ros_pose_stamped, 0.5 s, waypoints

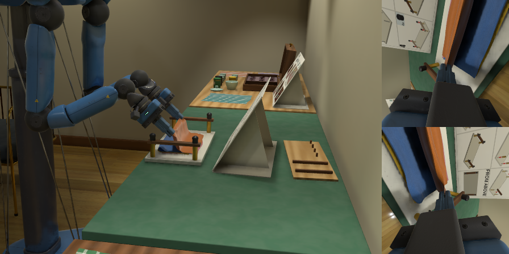R 488 -139 893, 74 4 -68, 67 4 74, 2. L 472 95 892, 74 5 -67, -67 -4 -74, 2. Base. Camera 845 -1692 1338, -17 95 -26, 98 18 2
right_pose: {position: {x: 0.4876, y: -0.1392, z: 0.8932}, orientation: {x: 0.628, y: 0.666, z: 0.293, w: 0.276}}
right_gripper: {position: 0.0019}
left_pose: {position: {x: 0.4720, y: 0.0949, z: 0.8925}, orientation: {x: -0.668, y: 0.626, z: -0.276, w: 0.294}}
left_gripper: {position: 0.0020}
base: {forward: 0.0000, left: 0.0000, turn_left: 0.000}

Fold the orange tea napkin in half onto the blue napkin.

right_pose: {position: {x: 0.4575, y: -0.1411, z: 0.8671}, orientation: {x: 0.624, y: 0.662, z: 0.303, w: 0.285}}
right_gripper: {position: 0.0009}
left_pose: {position: {x: 0.4428, y: 0.0928, z: 0.8666}, orientation: {x: -0.663, y: 0.620, z: -0.287, w: 0.306}}
left_gripper: {position: 0.0007}
